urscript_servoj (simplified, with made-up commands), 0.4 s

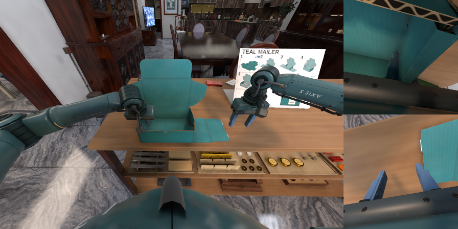R joints 92 59 -92 102 -89 90 -137, 458 -294 862, -1 0 -100, -1 100 0, 60. L joints 73 38 -77 111 -124 89 -109, 494 126 839, 41 0 -91, -1 100 0, 9. Torso joints 290. Base. Head 0 42. Camera 111 0 1225, 75 0 -67, 0 -100 0
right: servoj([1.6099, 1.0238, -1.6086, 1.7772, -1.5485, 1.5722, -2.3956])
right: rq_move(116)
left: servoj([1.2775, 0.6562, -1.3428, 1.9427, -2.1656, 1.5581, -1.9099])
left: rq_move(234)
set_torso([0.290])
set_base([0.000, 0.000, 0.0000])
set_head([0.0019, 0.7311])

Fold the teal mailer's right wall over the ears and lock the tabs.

right: servoj([1.5552, 1.0009, -1.6269, 1.7542, -1.5863, 1.5161, -2.3919])
left: servoj([1.2628, 0.6553, -1.3545, 1.9329, -2.1853, 1.5354, -1.9112])
left: rq_move(240)
set_base([0.000, 0.000, 0.0004])
